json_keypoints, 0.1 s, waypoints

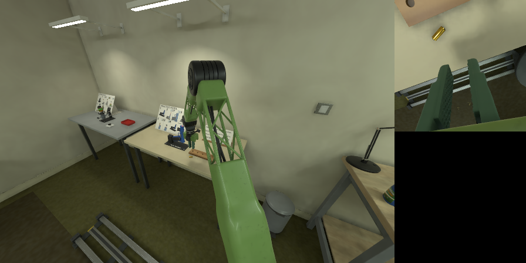R 865 9 130, -4 -5 -100, -75 -66 7, 21. Base. Head -14 29. Camera 28 173 761, 85 -21 -49, -24 -97 0
{"arm": {"points": [869.5, 15.2, 249.4, 880.0, 22.2, 128.4, 849.6, -4.8, 131.0]}, "base": [0.0, 0.0, 0.000], "head": [-0.243, 0.511]}

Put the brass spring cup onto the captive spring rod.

{"arm": {"points": [878.9, 25.3, 240.4, 886.4, 24.1, 119.0, 854.2, 1.3, 123.7]}, "base": [0.1, 0.0, -0.001], "head": [-0.230, 0.520]}
